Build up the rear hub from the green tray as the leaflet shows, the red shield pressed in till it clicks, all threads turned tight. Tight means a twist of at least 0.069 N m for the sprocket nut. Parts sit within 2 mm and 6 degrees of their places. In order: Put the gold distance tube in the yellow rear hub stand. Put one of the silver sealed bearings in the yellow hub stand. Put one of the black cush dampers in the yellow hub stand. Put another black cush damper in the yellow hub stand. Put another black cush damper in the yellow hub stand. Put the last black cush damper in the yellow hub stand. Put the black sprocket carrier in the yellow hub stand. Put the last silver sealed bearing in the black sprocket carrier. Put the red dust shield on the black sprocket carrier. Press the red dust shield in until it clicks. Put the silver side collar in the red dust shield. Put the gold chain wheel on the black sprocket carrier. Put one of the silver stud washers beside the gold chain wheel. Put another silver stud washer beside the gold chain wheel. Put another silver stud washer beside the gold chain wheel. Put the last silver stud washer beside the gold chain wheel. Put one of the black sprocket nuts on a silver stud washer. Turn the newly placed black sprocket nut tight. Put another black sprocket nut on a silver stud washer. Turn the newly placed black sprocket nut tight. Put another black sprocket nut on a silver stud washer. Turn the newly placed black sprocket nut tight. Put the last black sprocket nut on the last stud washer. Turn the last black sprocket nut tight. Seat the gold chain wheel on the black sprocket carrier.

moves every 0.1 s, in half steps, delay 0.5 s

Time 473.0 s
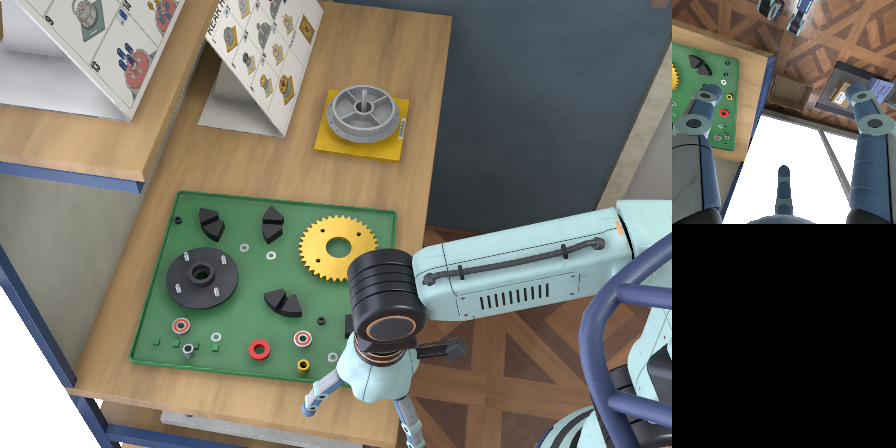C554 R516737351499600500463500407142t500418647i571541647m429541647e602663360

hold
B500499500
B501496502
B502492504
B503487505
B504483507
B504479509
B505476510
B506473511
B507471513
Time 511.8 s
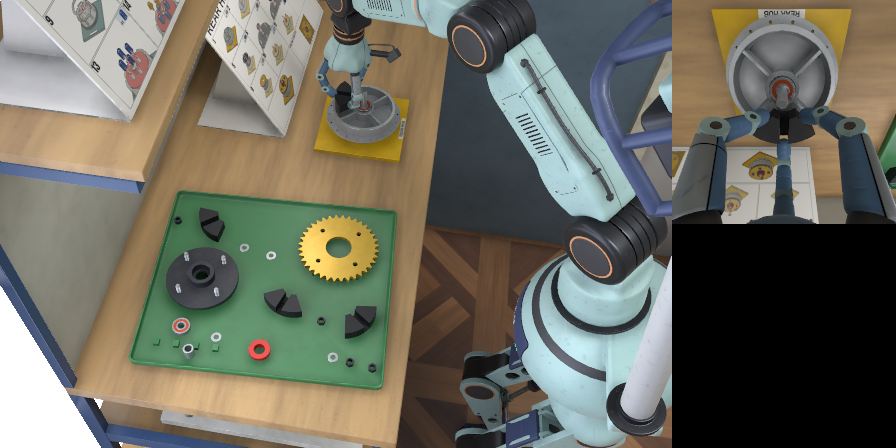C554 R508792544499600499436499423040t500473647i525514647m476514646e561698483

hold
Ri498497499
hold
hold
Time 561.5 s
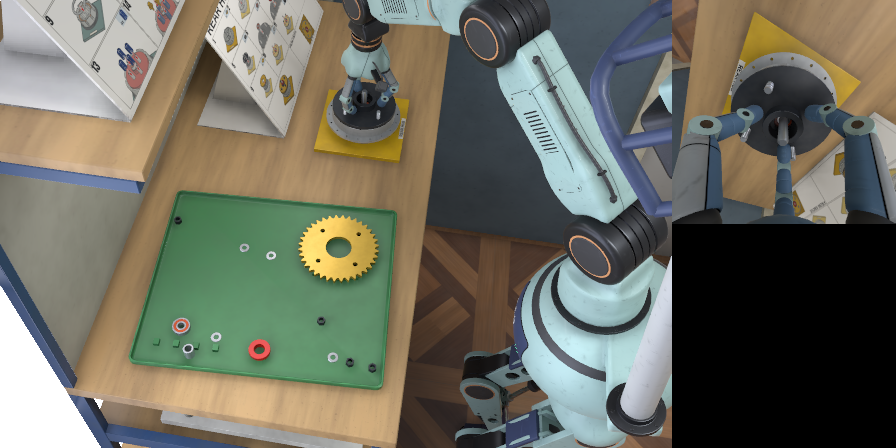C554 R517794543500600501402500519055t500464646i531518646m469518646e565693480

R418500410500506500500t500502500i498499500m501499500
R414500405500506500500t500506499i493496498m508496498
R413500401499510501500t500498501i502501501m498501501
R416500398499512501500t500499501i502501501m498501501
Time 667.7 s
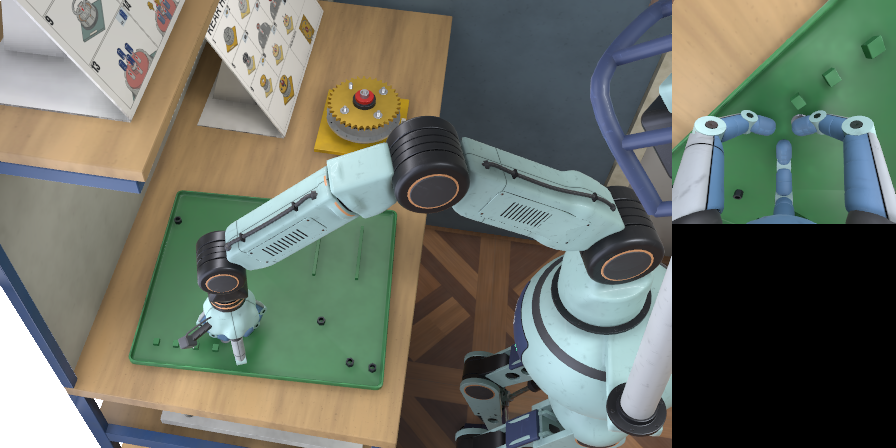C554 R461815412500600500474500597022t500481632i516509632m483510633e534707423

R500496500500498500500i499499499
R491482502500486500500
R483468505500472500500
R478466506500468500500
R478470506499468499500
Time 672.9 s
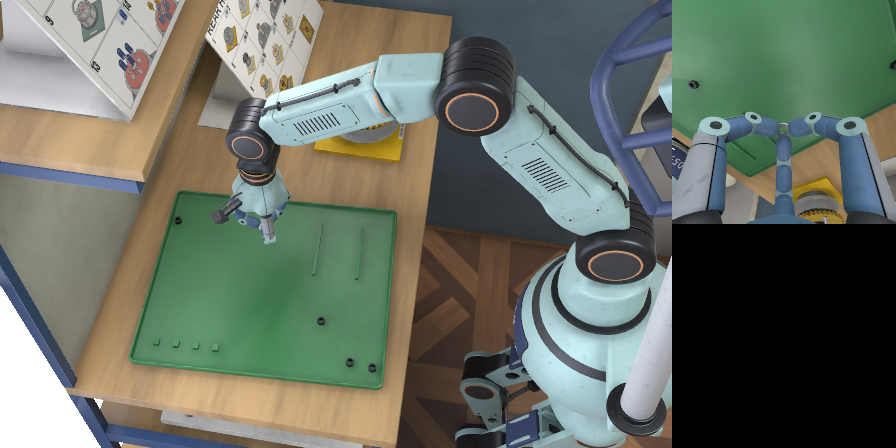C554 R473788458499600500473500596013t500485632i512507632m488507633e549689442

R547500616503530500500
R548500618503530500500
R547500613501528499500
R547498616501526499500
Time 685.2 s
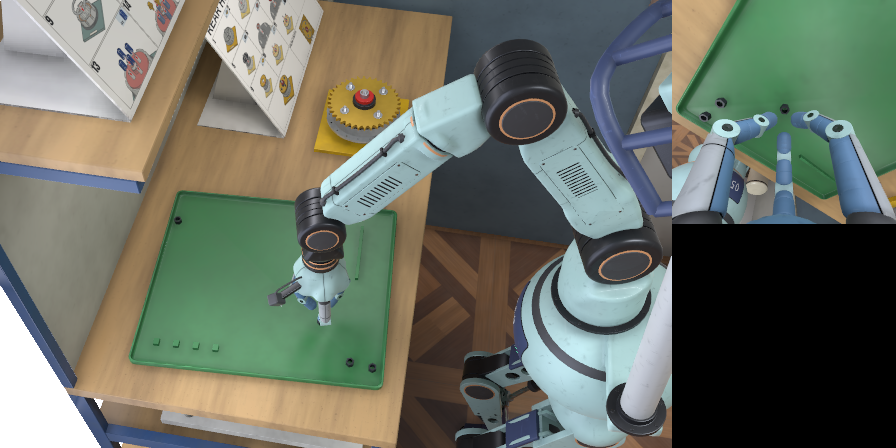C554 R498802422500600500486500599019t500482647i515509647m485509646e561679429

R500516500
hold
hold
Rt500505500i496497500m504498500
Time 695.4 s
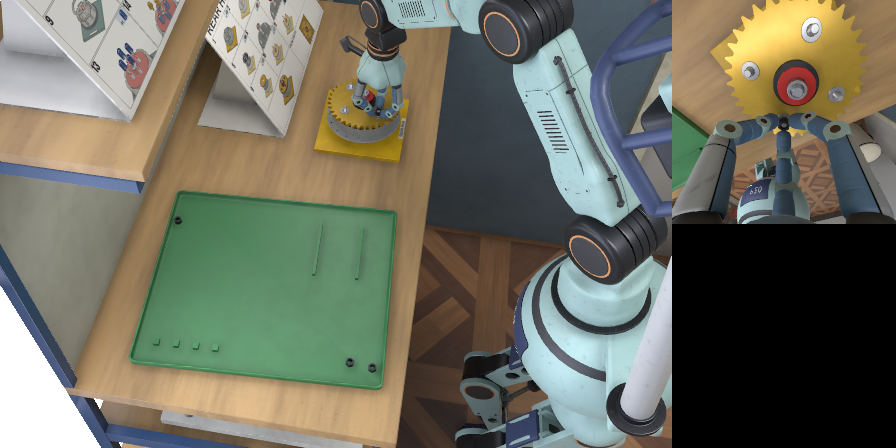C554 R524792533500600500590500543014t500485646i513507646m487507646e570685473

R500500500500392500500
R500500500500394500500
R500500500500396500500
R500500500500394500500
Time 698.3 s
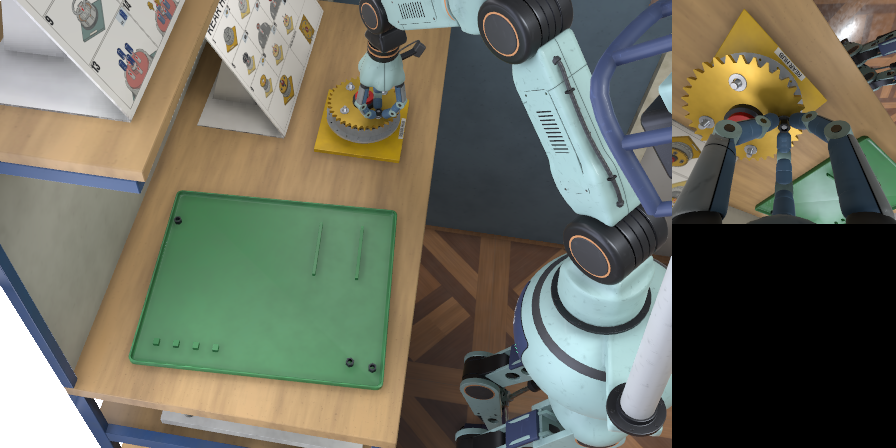C554 R524793533500600500508500400013t500486646i513507646m487508646e570685474

R500500500500600500500t500508496i489495494
R500500500500608500500
R500500500500608500500
R500498500499606499500
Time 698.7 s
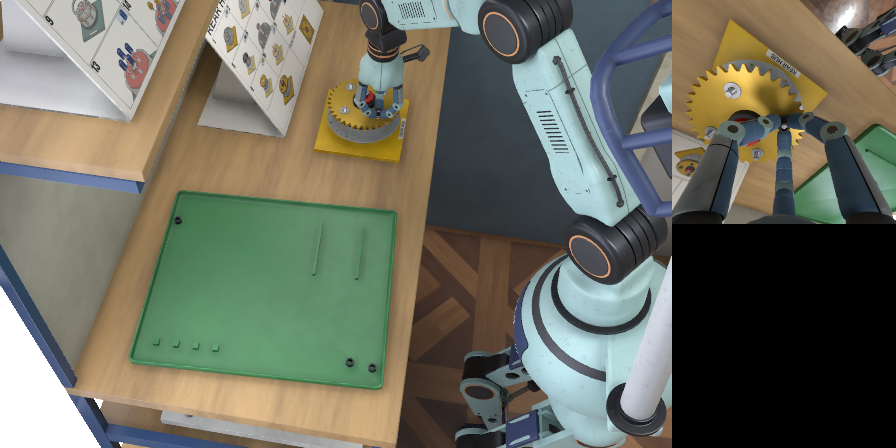C554 R524792533500600500486500401010t500487647i512506647m489507647e570685474

R500498500499606499500i490495495
R500500500500608500500
R500500500500606500500
R500500500500608500500
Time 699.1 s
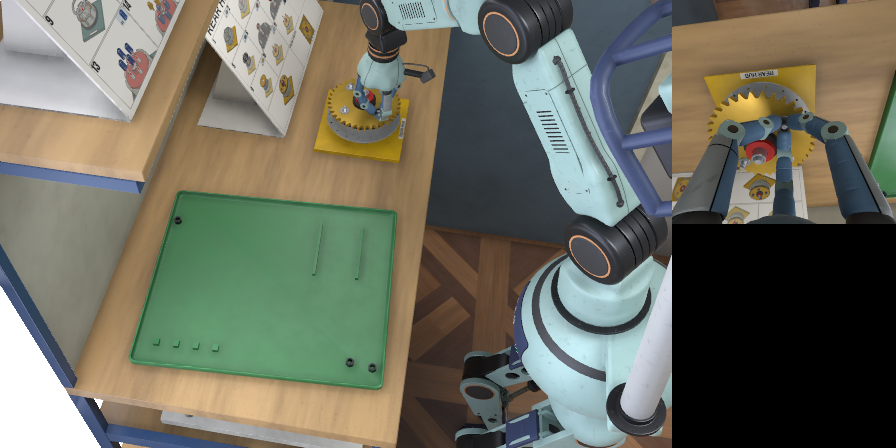C554 R524793533499600500422500437008t500488646i511506646m489506646e570685474

R500500500500608500500
R500498500500606500500
R500498500500608500500
R500500500500606500500
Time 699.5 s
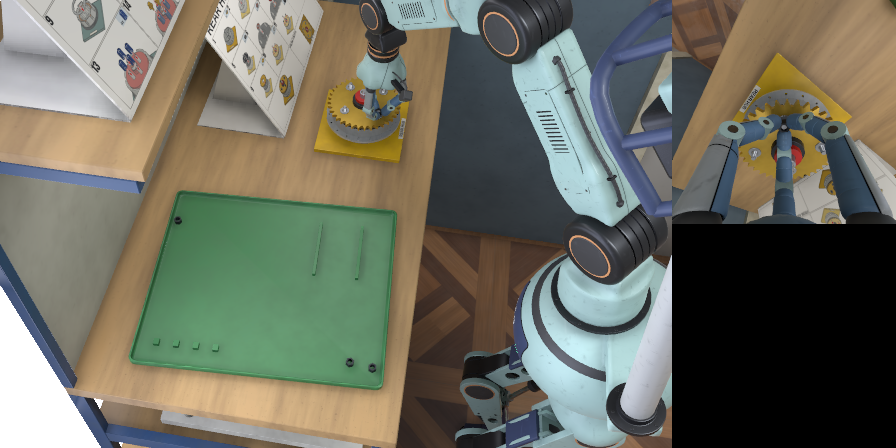C554 R524793533499600500401499513008t500488646i511506646m490506646e570685474

R500500500500606500500
R500498500500606500500
R500498500500608500500
R500498500500606500500
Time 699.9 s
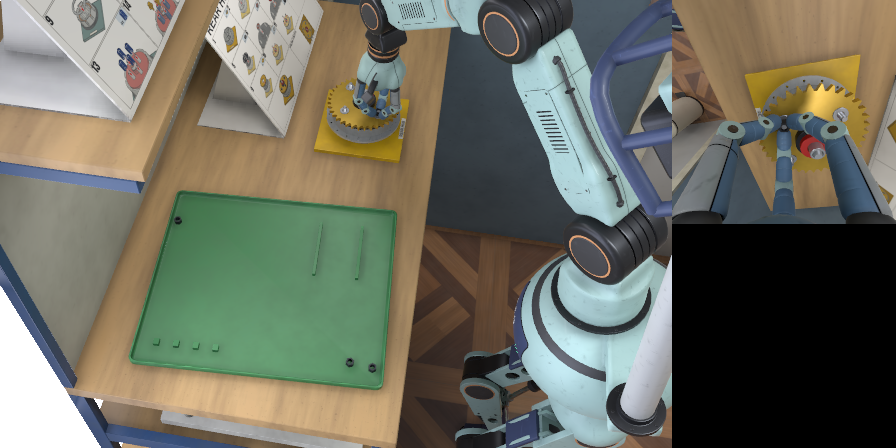C554 R524793533499600500442500582008t500488646i511506646m490506646e570685474

R500498500500608500500
R500500500500608500500
R500500500500606500500
R500498500500606500500i490496495m509493494
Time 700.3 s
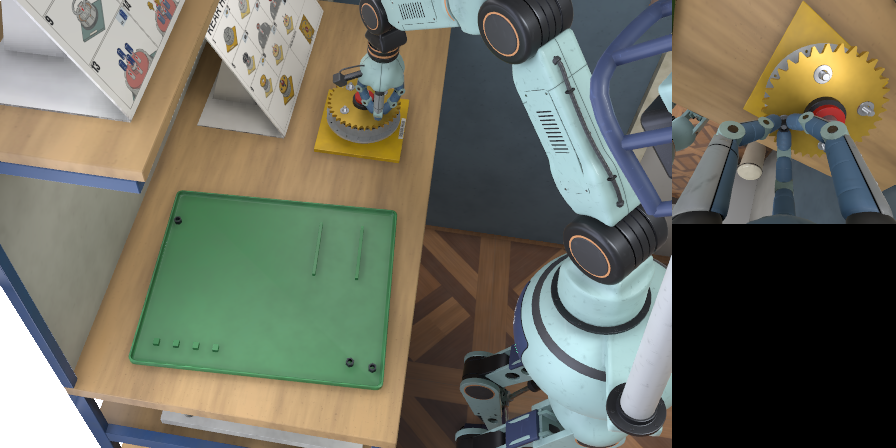C554 R524793533499600500520500598008t500488646i511506646m489506646e570685474

R500498500499606499500
R500498500499608499500
R500498500500600500500
R500498500500564500500
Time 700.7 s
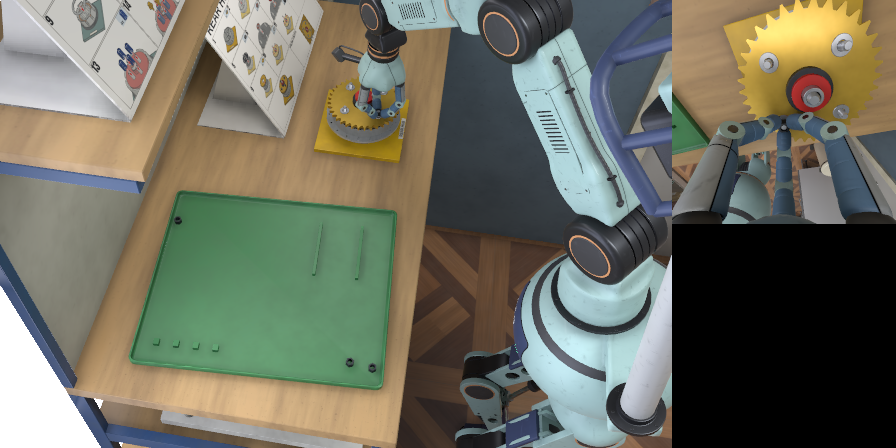C554 R524793533499600500585501552008t500488646i511506646m489506646e570685474

hold
hold
hold
hold
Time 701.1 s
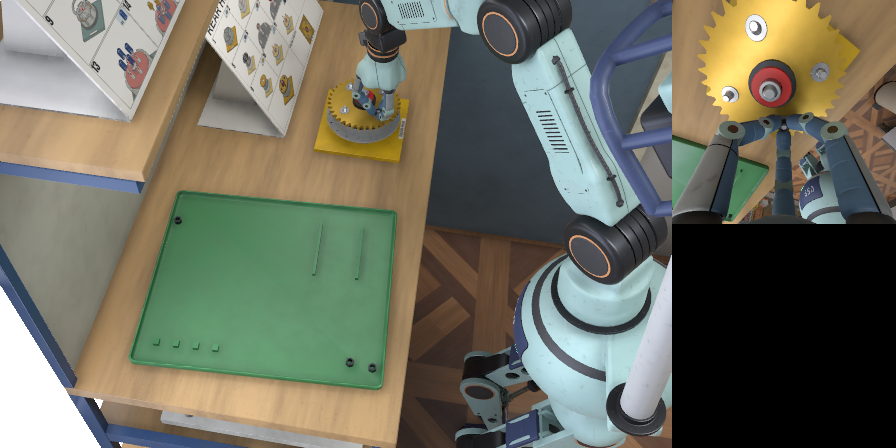C554 R524793533500600499597500475008t500488646i511506646m489506646e570685474

hold
hold
R500496500
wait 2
R500494500500496500500t500506497i493496496m507495495
R500492500500490500500t500502499i498499499m502498499
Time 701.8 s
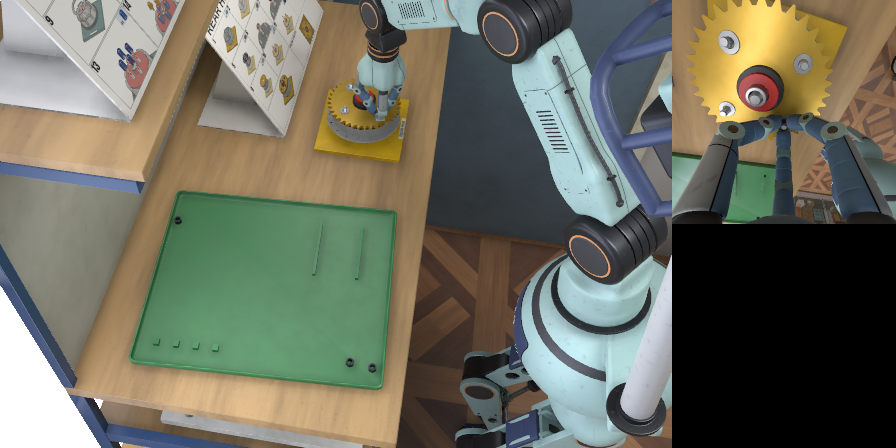C554 R524793533500600499591500458008t500488646i511506646m489506646e570685474

R500492500500472500500t500499500i501501500m499501500
R500492500501450501500t500497500i502501500m498501500
R500496500501424501500
R501500499500404500500
R501502499500398500500i502501500m499501500
R500502500500394500500t500499500m499501500
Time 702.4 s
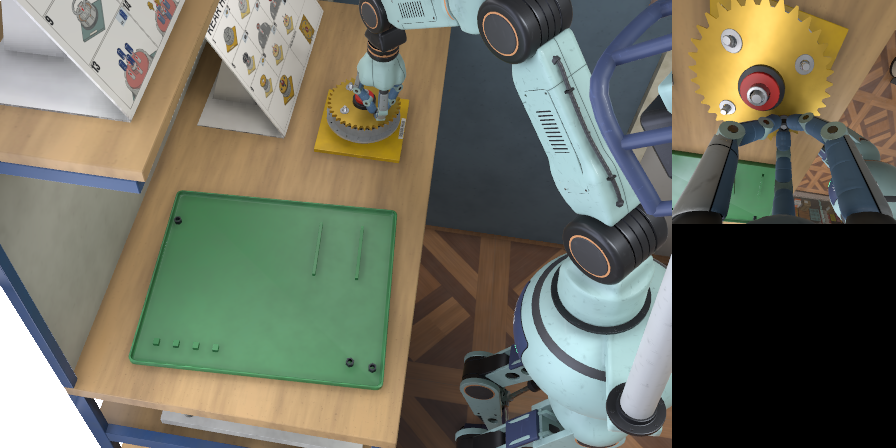C554 R524792533500600499592500461009t500488646i511506646m488506646e570685474

R500500500500392500500
R500500500500394500500
R500500500500396500500m500501500
R500500500500394500500
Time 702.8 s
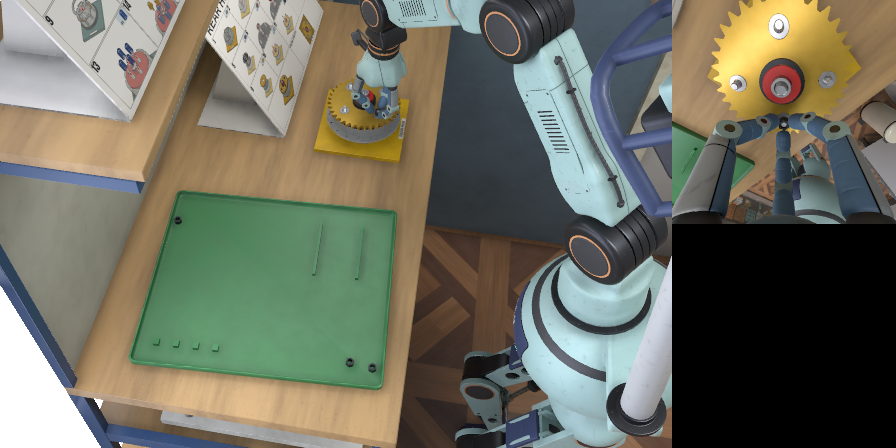C554 R524791533499600500599501514013t500485646i512507646m487507646e570685473

R500500500500392500500
R500500500500394500500
R500500500500396500500
R500500500499394501500
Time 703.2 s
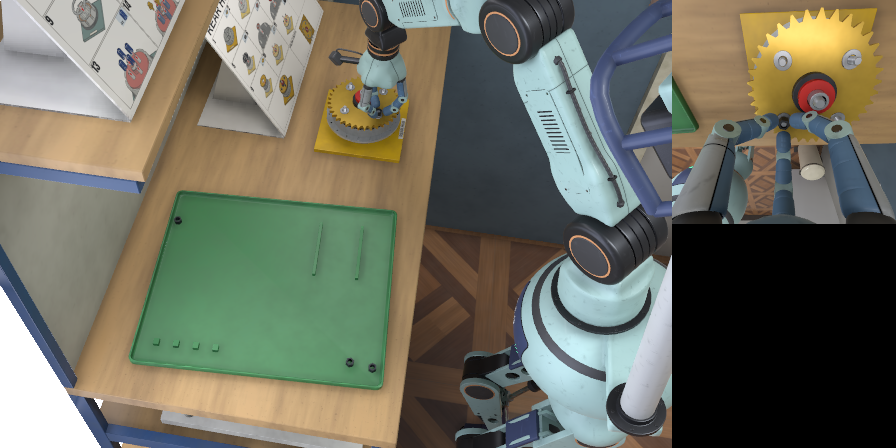C554 R524791533500600500558500582016t500484646i514508646m486508646e570685473

R500500500499394501500
R500500500500394500500
R500500500500394500500
R500500500500394500500
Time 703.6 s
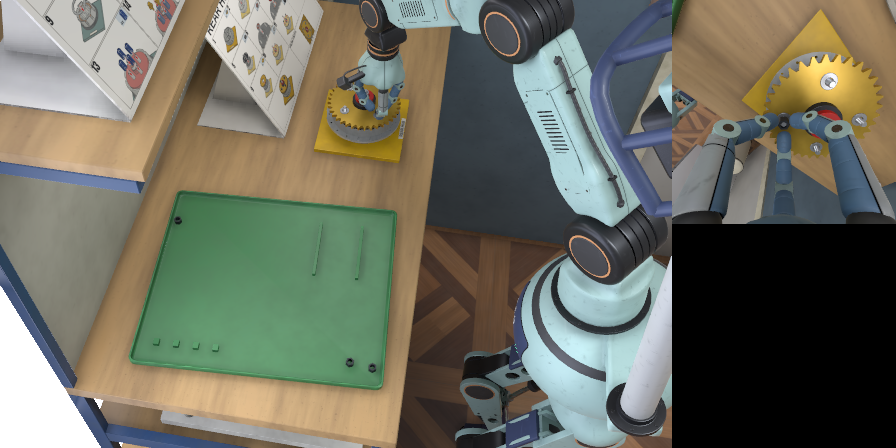C554 R524791533500600500481500598016t500484646i514508646m486508646e570685473

R500500500500396500500
R500500500500394500500
R500500500500394500500
R500500500500392500500
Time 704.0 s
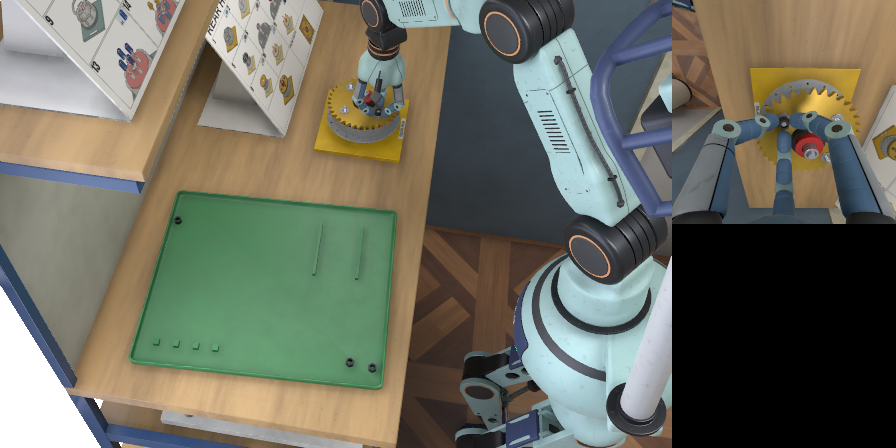C554 R524791533499600500416500555016t500484646i514508646m486508646e570685473

R500500500500392500500
R500500500501396501500
R500500500501396501500
R500500500500398500500
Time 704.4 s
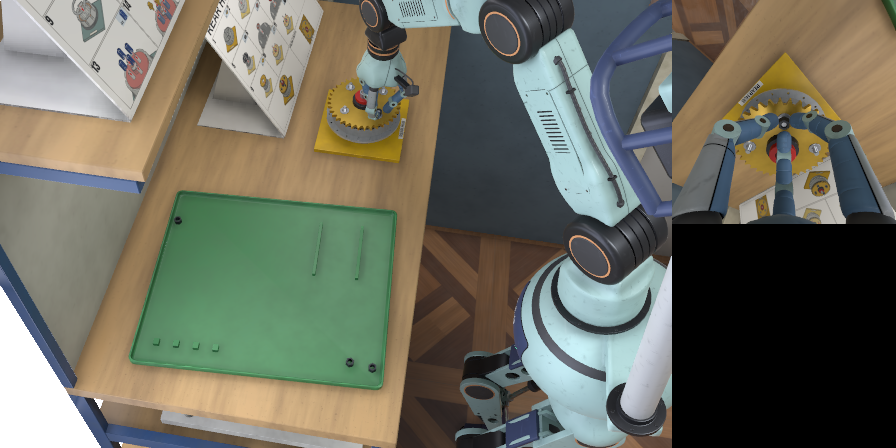C554 R524791533500600500403500477016t500484646i514508646m486508646e570685473

R500502500500422500500
R500504500500452500500
R500504500500478500500
R500506500
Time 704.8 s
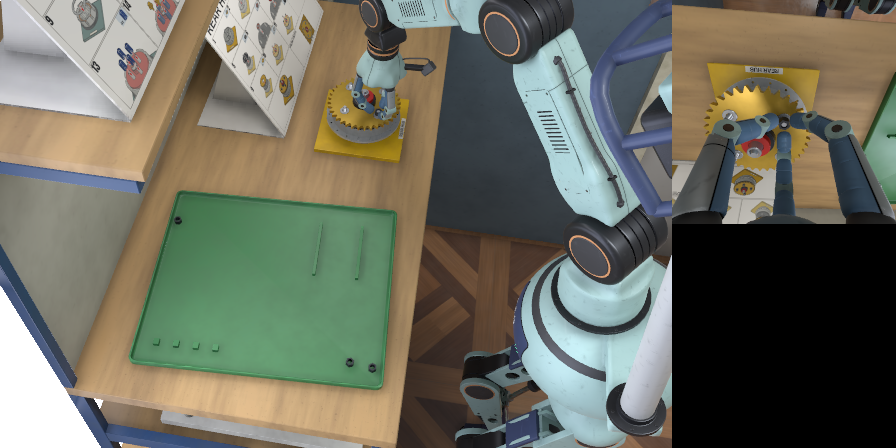C554 R524791533500600500450500414016t500484646i514508646m486508646e570685473

hold
R500502500500500500500
hold
hold
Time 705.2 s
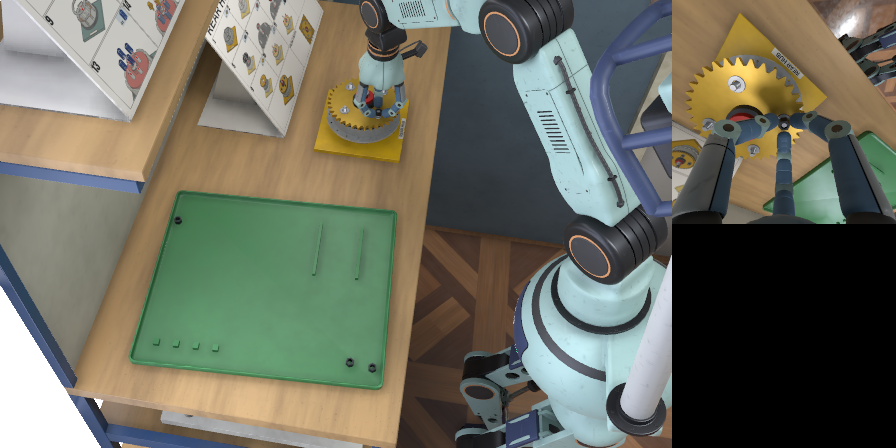C554 R524792533500600500506500400016t500484646i514508646m486508646e570685473

hold
hold
hold
hold
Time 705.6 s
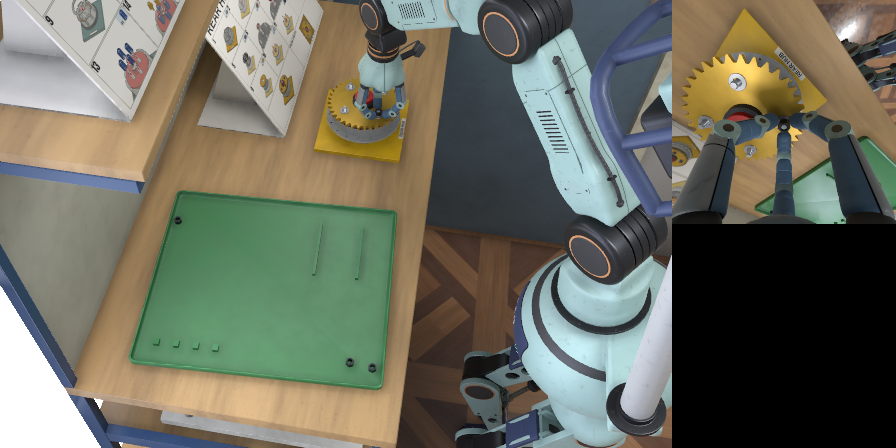C554 R524793533500600500509500400016t500484646i514508646m486508646e570685474

hold
R500502500500502500500t500504500i497498500m504498500
R500502500500504500500
R500500500500510500500i497498500m504498500
R500498500500520500500t500499500i496498500
R500500500500538500500t500501500i498499499m502498499
R500500500500558500500t500505498i494497497m506495496
R500500500500580500500t500508496i491496494m509493494
R500500500500596500500t500506497i492497496m508494495
R500500500500606500500i493497496
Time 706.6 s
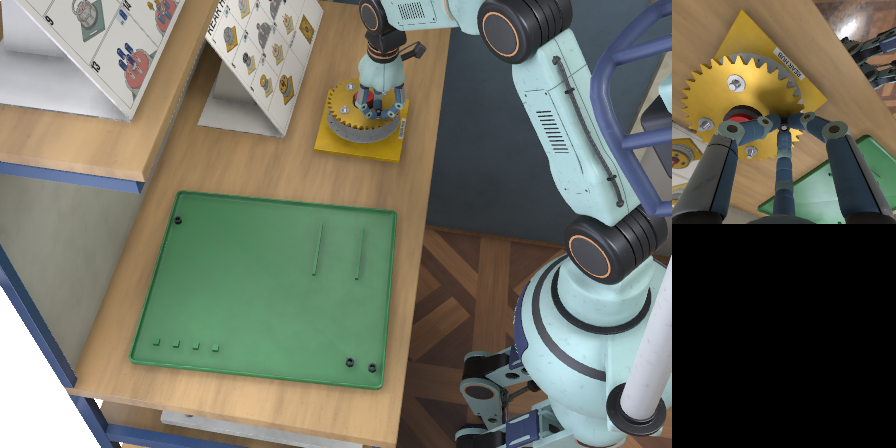C554 R524793533500600500505500400011t500487646i512507646m488507647e570685474

R500498500500606500500t500506497i492496496m508494495
R500498500499608499500t500507497i491495495m509494495
R500500500499608499500m510493494
R500498500500608500500
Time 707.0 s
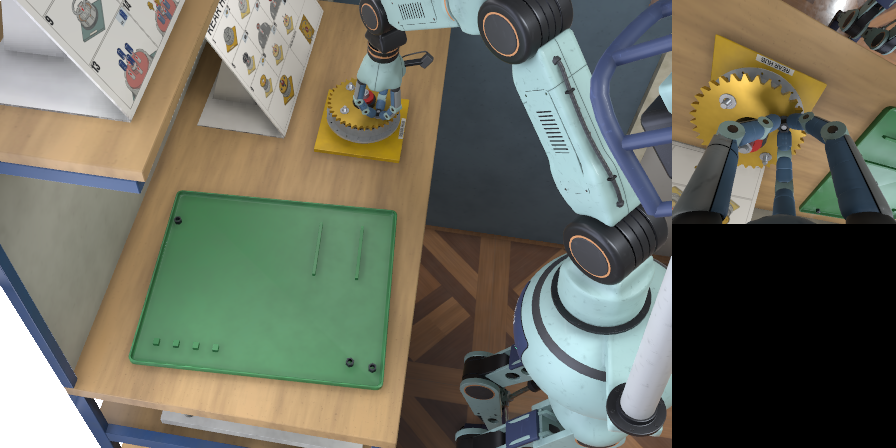C554 R524793533499600500463500407009t500487646i511506646m489507646e570685474

R500500500500608500500t500506497i492497496m507493496
R500500500500606500500i493498497m505494497
R500498500500606500500i492497496m507494496
R500498500500606500500t500507497m508494495
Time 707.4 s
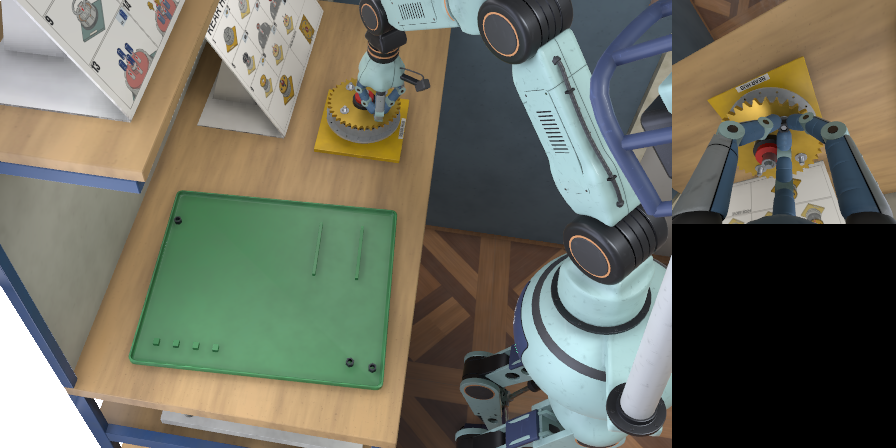C554 R524793533500600500407500463009t500488646i511506646m489506646e570685474

R500500500500608500500t500508496i491495495m510493494
R500500500500608500500
R500498500500608500500
R500498500500610500500
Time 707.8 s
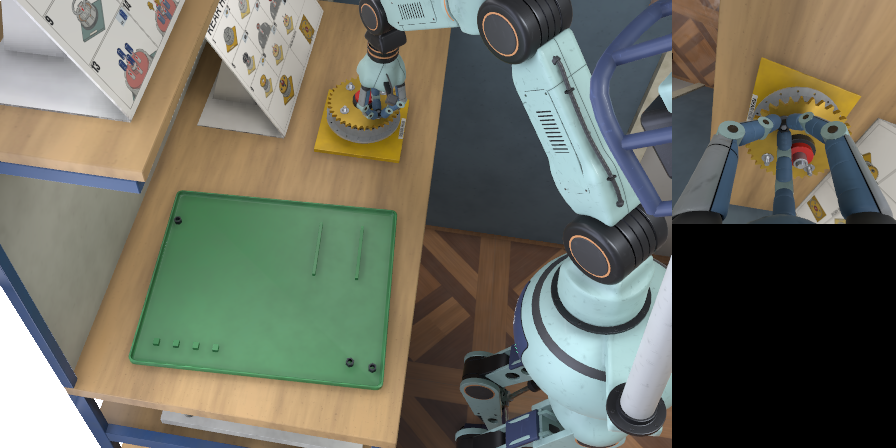C554 R524793533500600500410500543009t500487646i511506646m489506646e570685474

R500498500500608500500
R500498500500606500500
R500500500500608500500
R500500500500606500500
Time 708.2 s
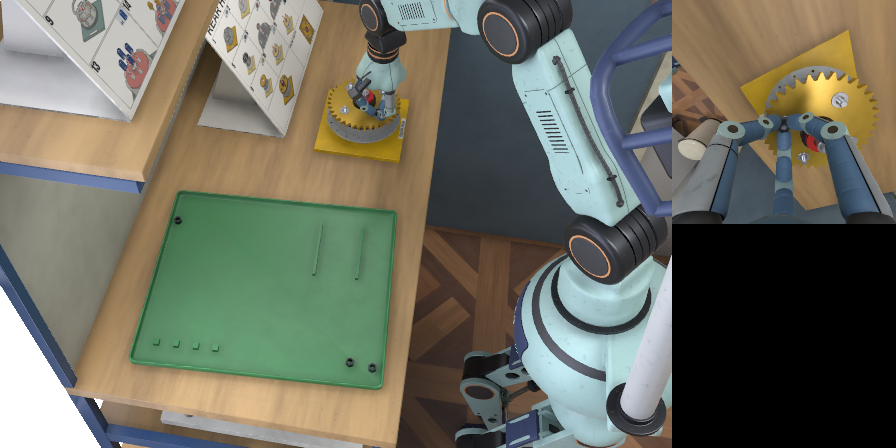C554 R524793533500600500468500595008t500488646i511506646m489506646e570685474

R500498500499606499500
R500498500500608500500
R500498500500608500500
R500498500500606500500
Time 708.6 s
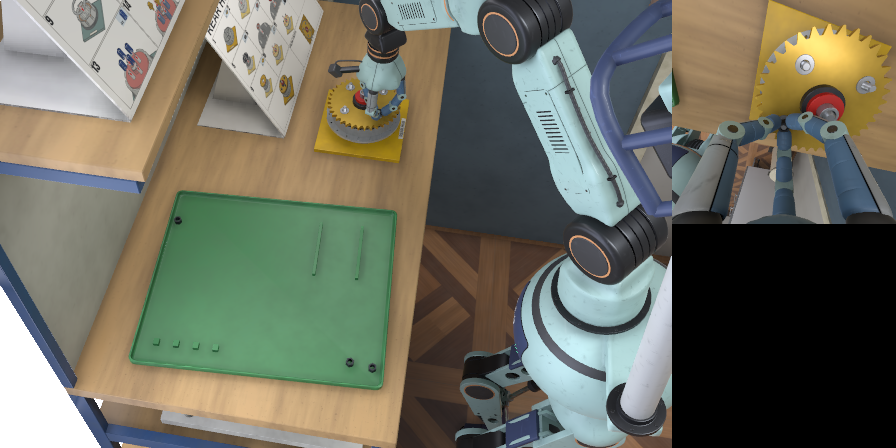C554 R524793533500600500549500587008t500488646i511504646m490507646e570685474

R500498500500600500500
R500498500500564500500
hold
hold
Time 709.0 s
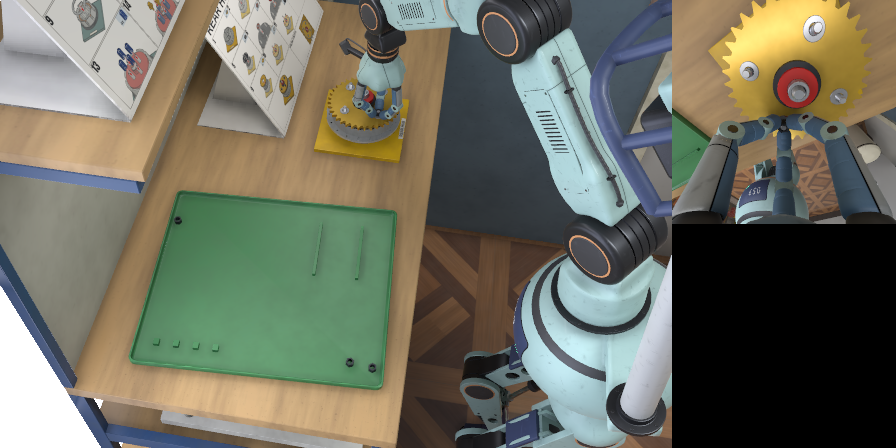C554 R524793533500600500597500525008t500488646i511505646m489506646e570685474

hold
hold
Ri491497495m509492494
hold
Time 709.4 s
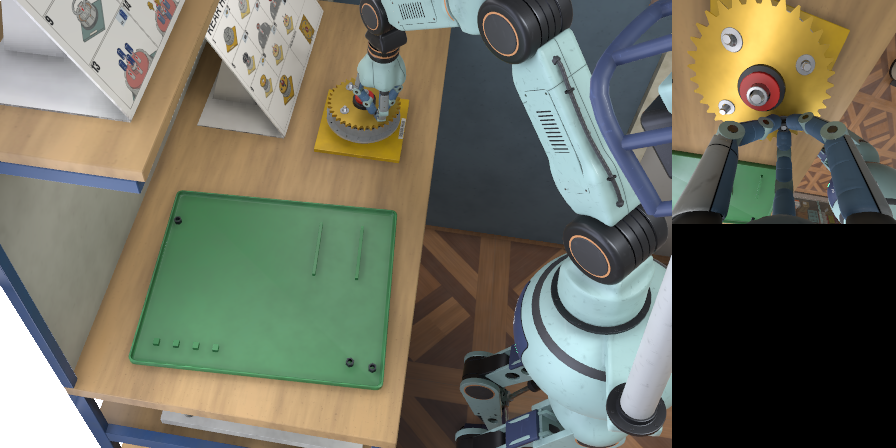C554 R524793533499600500591501459008t500488646i511505646m489506646e570685474

R500496500
hold
hold
R500494500500496500500t500506497i494497496m508495495
R500492500500490500500t500502499i498499499m503498499
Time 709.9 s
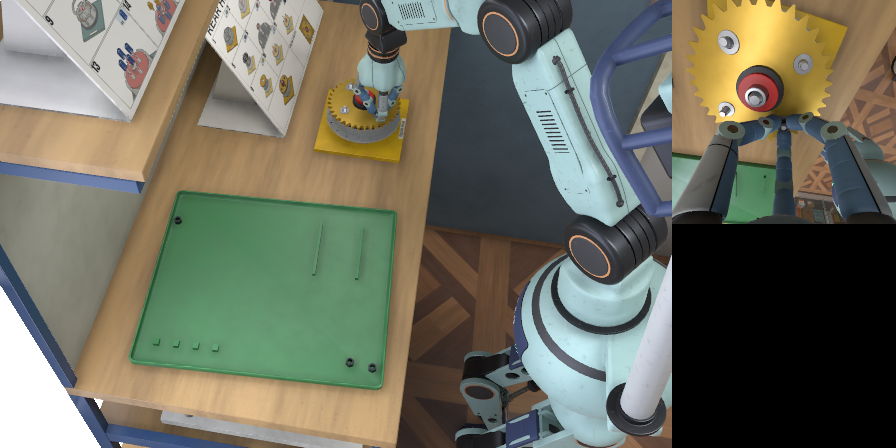C554 R524793533499600500591500458008t500488646i511506646m489506646e570685474

R500490500500472500500t500499500i501500500m499501500
R500490500500450500500t500497500i502501500m498501500
R500496500500426500500
R500500500500406500500t500498500m498501500
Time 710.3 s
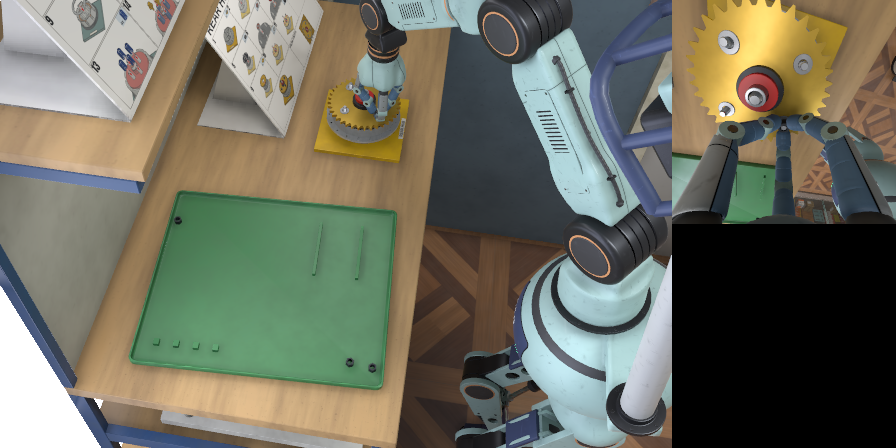C554 R524793533499600500591500458008t500488646i510506646m489506646e570685474

R500502500500396500500i502501501
R501500499500394500500t500499501m499501500
R501500499500394500500
R500500500500394500500
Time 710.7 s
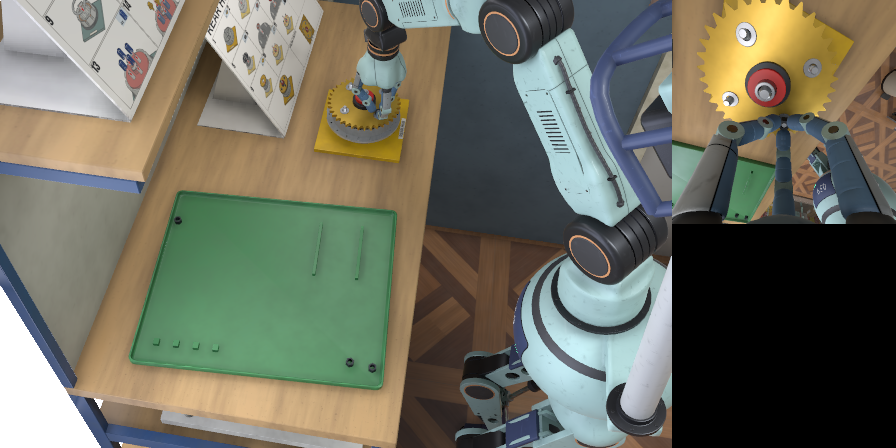C554 R524791533499600500598501479010t500487646i511507646m488506647e570685473

R500502500499394501500
R500500500499394501500i501500500
R500500500500394500500
R500500500500394500500
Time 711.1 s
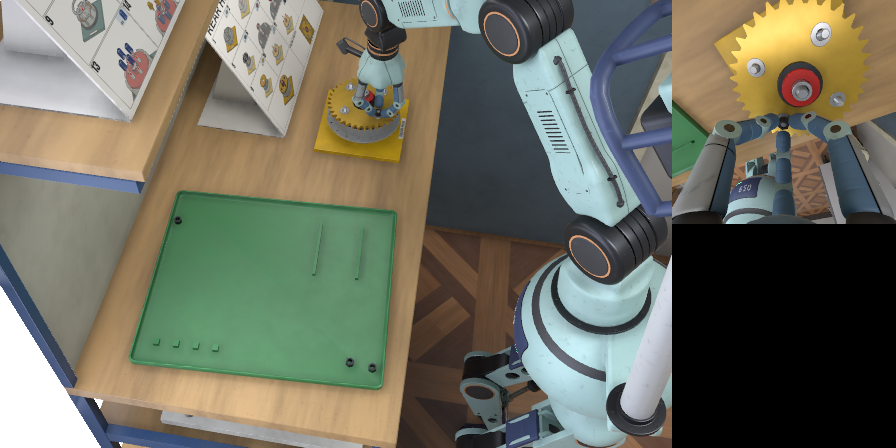C554 R524791533500600500585500552015t500485646i513508646m486507647e570685473

R500500500500394500500
R500500500500394500500
R500500500500392500500
R500500500500394500500
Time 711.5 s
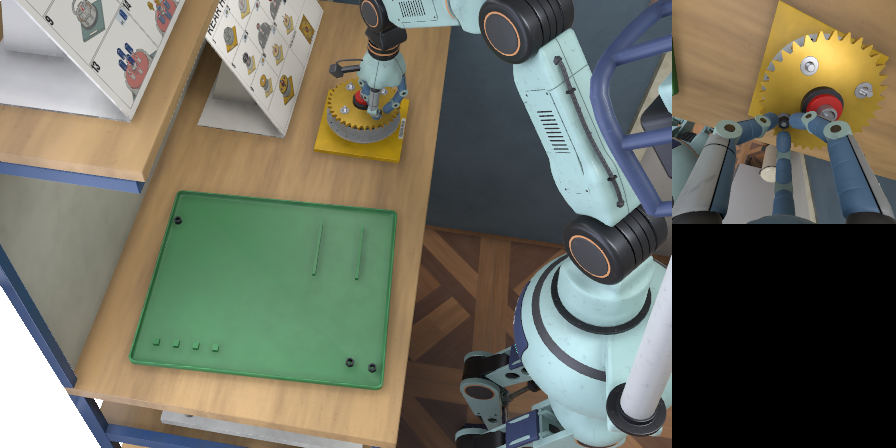C554 R524791533499600500521500598016t500484647i513508647m486508647e570685473

R500500500500394500500
R500500500499396501500
R500500500499394501500
R500500500500394500500
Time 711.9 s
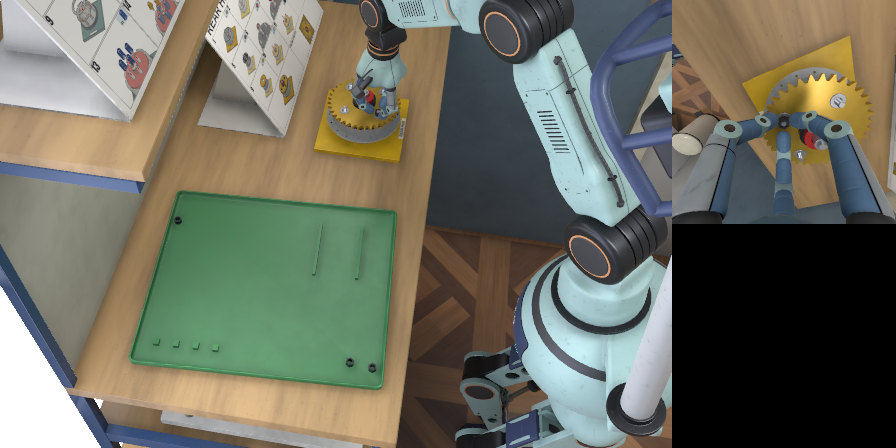C554 R524791533500600500444500583016t500484647i514508647m486508647e570685473

R500500500500392500500
R500500500500394500500
R500500500501394501500
R500500500501396501500
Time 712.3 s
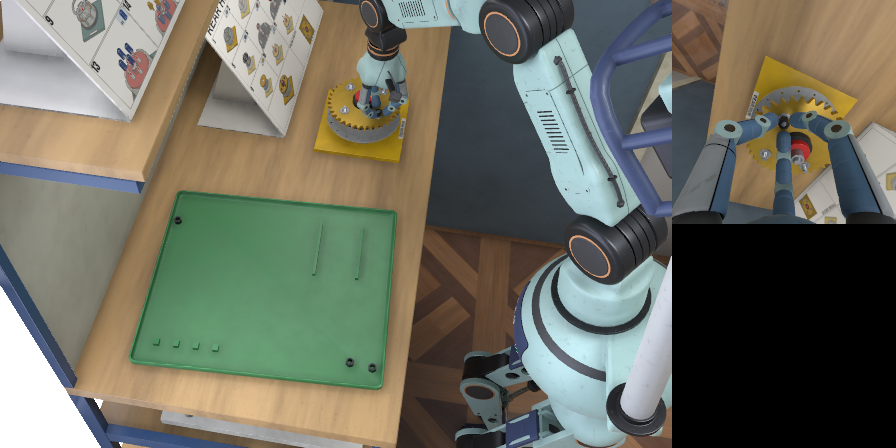C554 R524791533499600500401500517016t500484647i514508647m486508647e570685473

R500500500500394500500
R500500500500398500500
R500502500500424500500
R500504500500452500500
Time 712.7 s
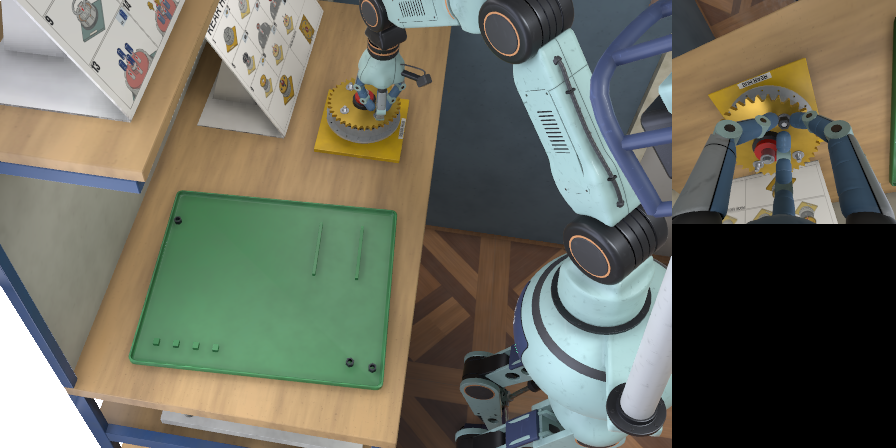C554 R524791533500600500420500440016t500484647i514508647m486508647e570685473

R500506500500476500500
R500508500
hold
hold
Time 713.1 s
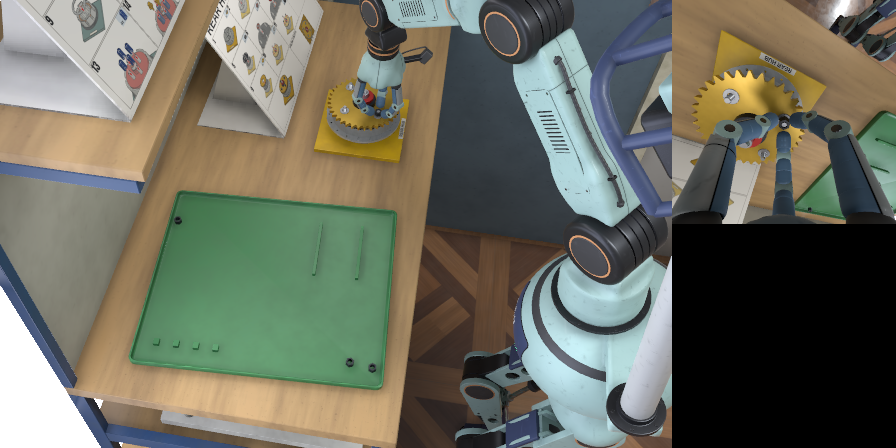C554 R524791533500600500486500401016t500484647i514508647m486508647e570685473

hold
R500500500500502500500t500506500i496498500m505498500
R500500500500506500500
R500500500500512500500t500506500i496498500m505498500
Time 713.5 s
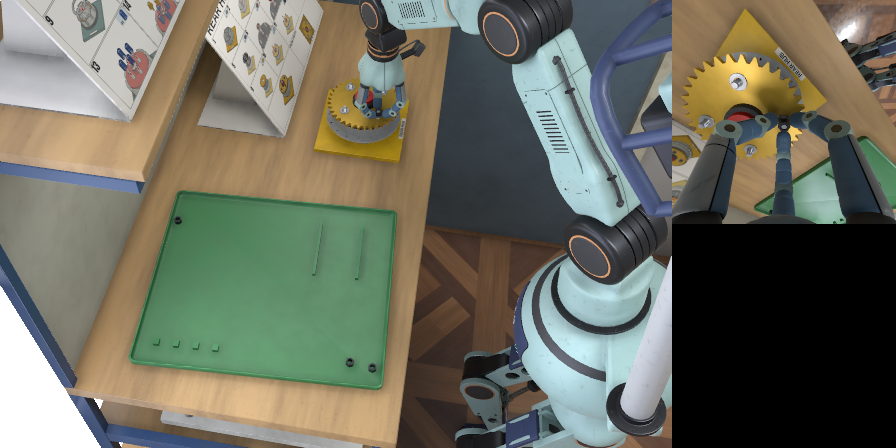C554 R524793533500600500509500400016t500484647i514508647m486508647e570685474

R500500500500518500500t500500499i495497500m501500500
R500500500500536500500t500505497i496498497m505497497
R500500500500558500500t500508496i492496495m509494495
R500500500500582500500
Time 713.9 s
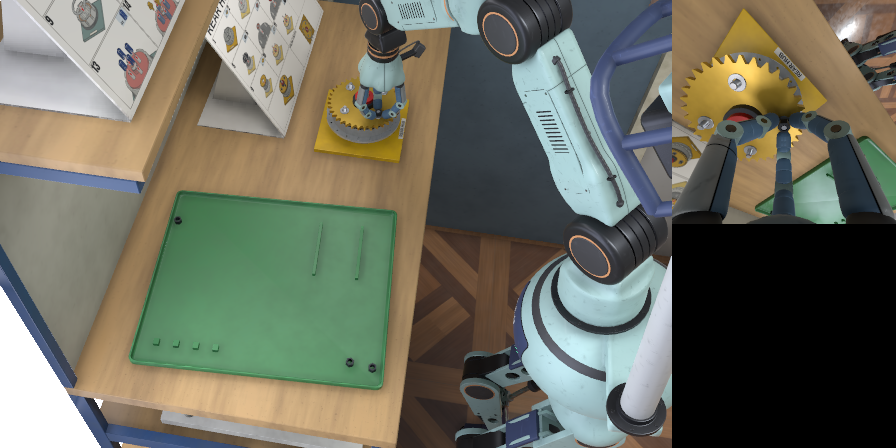C554 R524793533500600500508500400013t500486647i513507647m487507647e570685474

R500500500500598500500i491496496m509494495
R500500500500604500500t500508496i490495495m509493494
R500500500500608500500t500509495i489495494m510492493
R500500500499608499500i489494493m511492493
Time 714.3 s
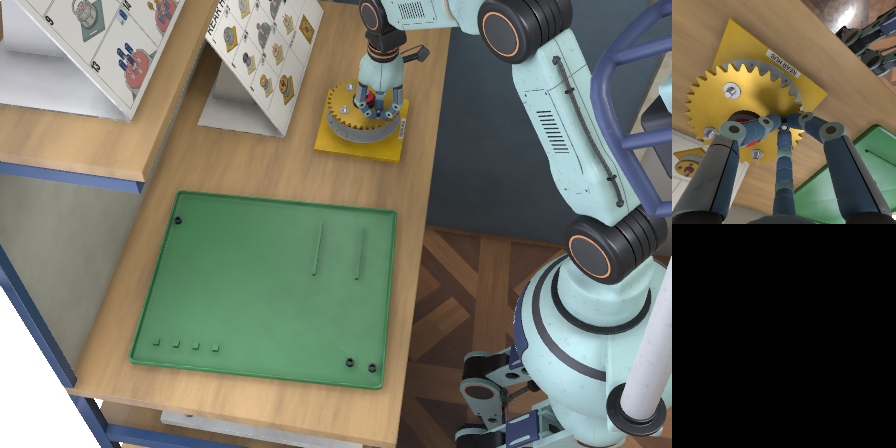C554 R524793533500600500486500401010t500487647i511506647m489507647e570685474

R500498500499608499500
R500498500500608500500i489494494
R500500500500606500500t500508496i490496495m508492495
R500500500500610500500t500508497i491497496m506492496
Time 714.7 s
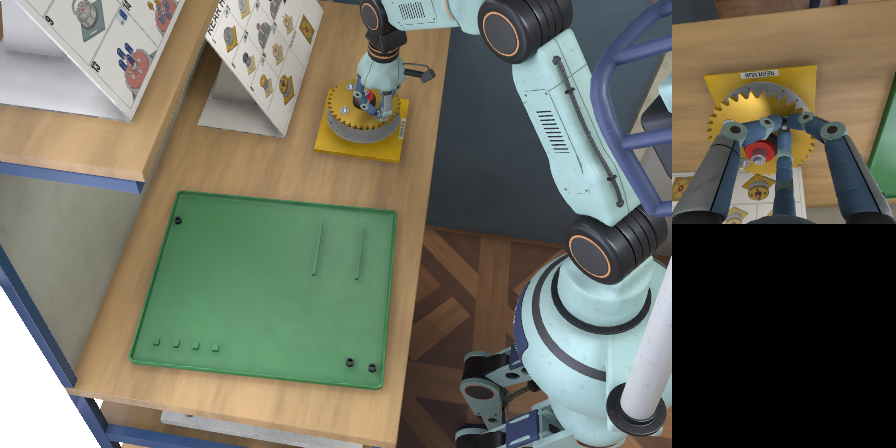C554 R524793533499600500423499436008t500488647i511506647m490507647e570685474

R500498500499610499500t500508496i490496495m508493495
R500498500499608499500t500509496i489495494m509493494
R499500501500606500500t500510495m511492493
R500500500500606500500
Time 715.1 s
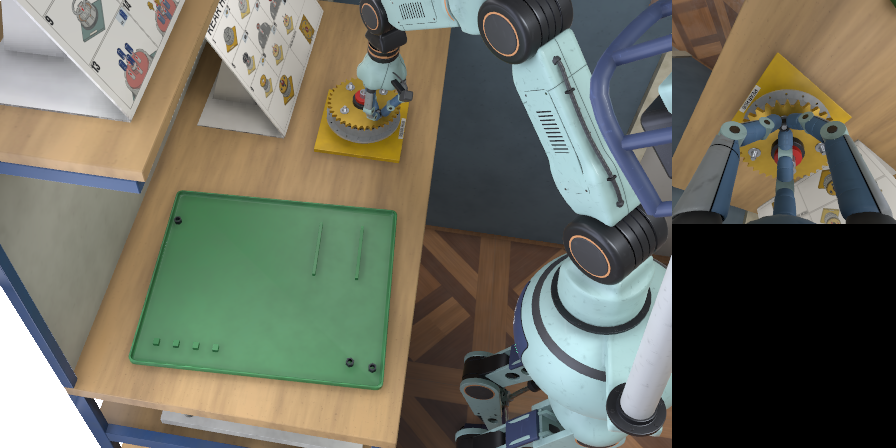C554 R524793533499600500401499512008t500488647i511505646m490507646e570685474

R500498500500606500500m510493494
R500498500500608500500
R500498500500608500500
R500498500500606500500
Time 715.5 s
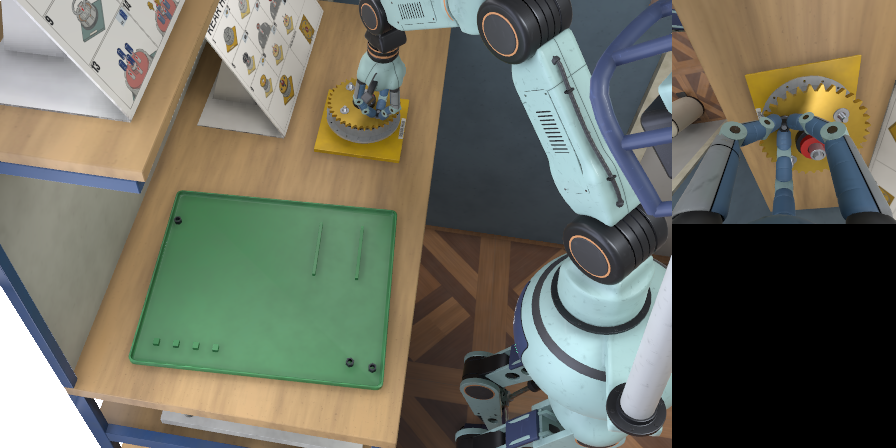C554 R524793533500600500442500582008t500488647i511506646m489506647e570685474

R500500500501606499500t500508496i491496495m509493495
R501500501499608499500i491498496m507493495
R501498501499608499500
R500498500500606500500i491496495m509493495
